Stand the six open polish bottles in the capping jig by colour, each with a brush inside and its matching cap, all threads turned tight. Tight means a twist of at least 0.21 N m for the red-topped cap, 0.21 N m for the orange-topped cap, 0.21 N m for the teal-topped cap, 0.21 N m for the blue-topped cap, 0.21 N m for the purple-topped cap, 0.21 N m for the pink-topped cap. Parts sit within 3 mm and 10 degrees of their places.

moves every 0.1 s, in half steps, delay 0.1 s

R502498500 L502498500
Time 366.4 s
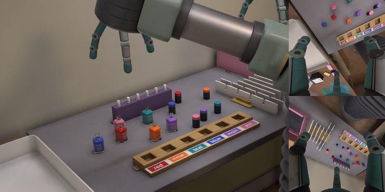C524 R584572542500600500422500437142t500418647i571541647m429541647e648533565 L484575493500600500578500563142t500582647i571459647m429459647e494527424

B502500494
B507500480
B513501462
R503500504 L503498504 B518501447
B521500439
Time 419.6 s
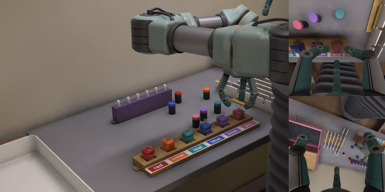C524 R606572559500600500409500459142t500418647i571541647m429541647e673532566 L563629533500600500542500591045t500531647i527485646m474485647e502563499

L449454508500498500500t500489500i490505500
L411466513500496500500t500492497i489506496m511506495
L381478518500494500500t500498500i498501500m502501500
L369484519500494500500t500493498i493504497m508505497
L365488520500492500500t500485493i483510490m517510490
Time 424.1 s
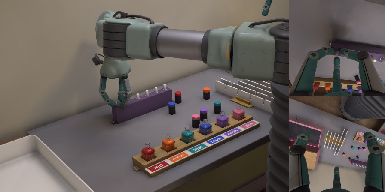C524 R605572559500600500409500459142t500418647i571541647m429541647e673532566 L473630549500600500526500597017t500517647i514492647m485491647e487560480

Lt500498499i498501499m502501499
Lt500490495i487507493m513507493
Lt500482490i477513485m522513485
Lt500482490i477513483m522513484
L504490497t500487493i483509488m516510489
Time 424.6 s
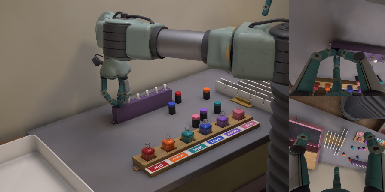C524 R605572559500600500409500459142t500418647i571541647m429541647e673532566 L473630549500600500526500597004t500510645i508496645m491495645e487560480

L504472497t500488494i484508490m515509490
L504450497t500489494i485508490
L502422498i485508491m514508491
L503406493t500489494
L510412474
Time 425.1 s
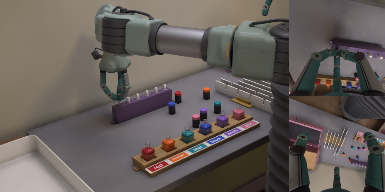C524 R605572559500600500409500459142t500418647i571541647m429541647e673532566 L473621549500600500526500597004t500510645i508496645m491495645e486553479

L520434446
L532460414
L539476393
L543486380t500488494i483509489m516509490
L545490378t500487492i482510487m517510488
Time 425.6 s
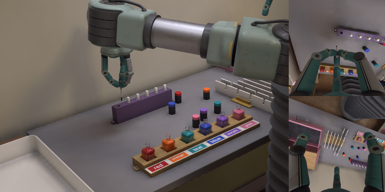C524 R605572559500600500409500459142t500418647i571541647m429541647e673532566 L478610533500600500526500597004t500510645i508496645m491495645e479548460

L545494378t500486492i481510487m518510488
L545498380
L545500380
L545502378
L545506380
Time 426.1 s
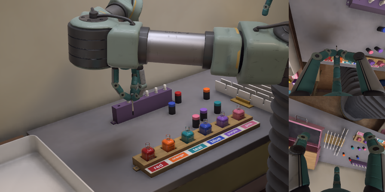C524 R605572559500600500409500459142t500418647i571541647m429541647e673532566 L488609506500600500526500597004t500510645i508496645m491495645e475551434

L542512387
L533518412
L522522442
L512516472
L506510489
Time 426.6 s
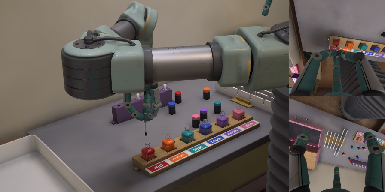C524 R605572559500600500409500459142t500418647i571541647m429541647e673532566 L495613486500600500526500597004t500510645i508496645m491495645e476555418

hold
hold
hold
hold
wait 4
L502498502
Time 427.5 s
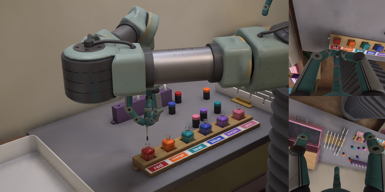C524 R605572559500600500409500459142t500418647i571541647m429541647e673532566 L495615485500600500526500597004t500510645i508496645m491495645e476556417

hold
hold
hold
L502500500
L500506502
L500518502
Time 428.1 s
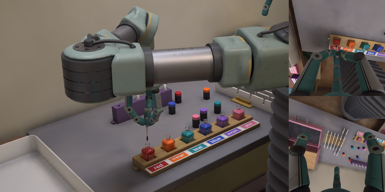C524 R605572559500600500409500459142t500418647i571541647m429541647e673532566 L495615486500600500526500597004t500510645i508496645m491495645e476556418

L500532500
L502540498
L502542498
L502542498
L502540500
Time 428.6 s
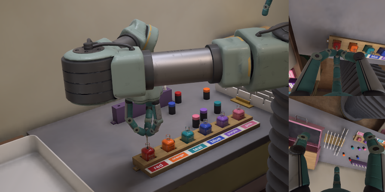C524 R605572559500600500409500459142t500418647i571541647m429541647e673532566 L495624486500600500526500597004t500510645i508496645m491495645e476558418

L502530498
L502518498
hold
L502500500
hold
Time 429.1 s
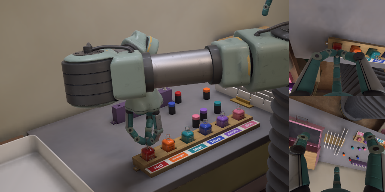C524 R605572559500600500409500459142t500418647i571541647m429541647e673532566 L495629486500600500526500597004t500510645i508496645m491495645e476559419

hold
L502496500t500493496i490505494m509505494
Lt500501500i499500500m501500500
Lt500502500i501499500m499499500
L502492498t500502500i502499500m498499500
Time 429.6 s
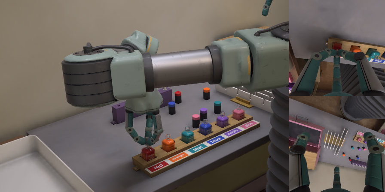C524 R605572559500600500409500459142t500418647i571541647m429541647e673532566 L495629486500600500526500597007t500512645i509495646m490494645e476559419

L502474498t500503500i503498500m497498500
L503454504
L496448531t500502500i504498500m498499500
L489456564t500502501m498499501
L482470596t500503501i503498501m498499501
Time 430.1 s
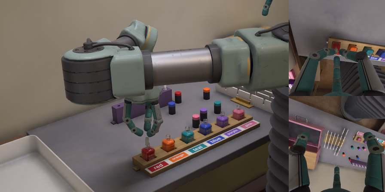C524 R605572559500600500409500459142t500418647i571541647m429541647e673532566 L494621490500600500526500597015t500515645i514493646m487492645e475557423

L479480614m498499501
L478488623i502499501m498499501e502480621
L478492625i501499500
L476494623t500501500
L478496623
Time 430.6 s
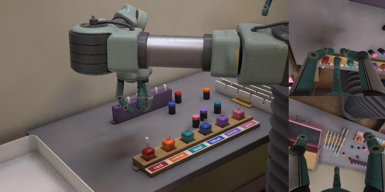C524 R605572559500600500409500459142t500418647i571541647m429541647e673532566 L488619518500600499526501597020t500518646i516491646m485491647e476553449

L478498623
L478500623
L476506623
L477510617
L483514591
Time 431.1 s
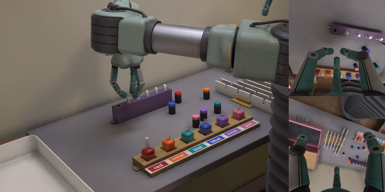C524 R605572559500600500409500459142t500418647i571541647m429541647e673532566 L482620546501600499526501597021t500519646i516491646m484491647e485553476

L489516562
L494512529
L498506510
hold
hold
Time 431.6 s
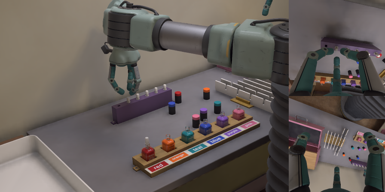C524 R605572559500600500409500459142t500418647i571541647m429541647e673532566 L480623554500600499526500597021t500519646i516491646m484491647e490556485

hold
hold
hold
hold
hold
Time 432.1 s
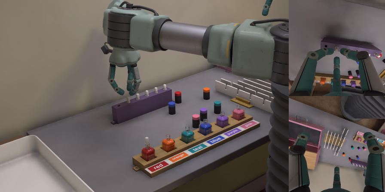C524 R605572559500600500409500459142t500418647i571541647m429541647e673532566 L480623554500600500526500597021t500519646i516491646m484491647e490556485

L501498496
hold
hold
L504496497
hold
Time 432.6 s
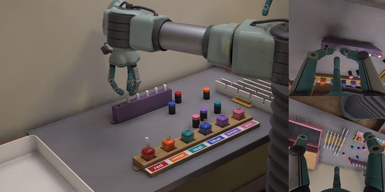C524 R605572559500600500409500459142t500418647i571541647m429541647e673532566 L480623554500600500526500597021t500519646i516491646m484491647e489556484

hold
L502508498
L502520498
L504528497
L504526497
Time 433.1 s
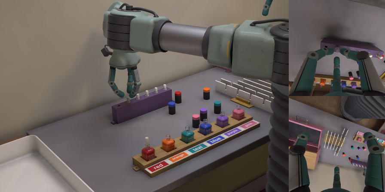C524 R605572559500600500409500459142t500418647i571541647m429541647e673532566 L480626554500600500526500597021t500519646i516491646m484491647e489558484

L504520497
L502514498
hold
hold
hold
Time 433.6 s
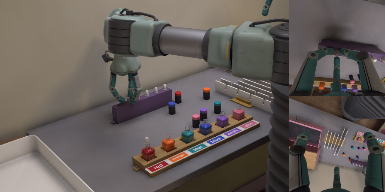C524 R605572559500600500409500459142t500418647i571541647m429541647e673532566 L480630554500600500526500597021t500519646i516491646m484491647e489560485

L504498497t500497500i497502500m504503500
L504500497t500496500i496502500m505503500
Lt500496500i496502500
Lt500496500i496502500m503502499
Lt500499500i499500500
